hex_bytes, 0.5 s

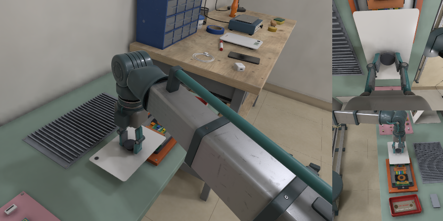R -52 451 454, -1 100 0, 86 0 -52, 36. Camera 509, 6 58 81, 99 -10 0

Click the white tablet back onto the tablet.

D5E7F8801800800800BAC
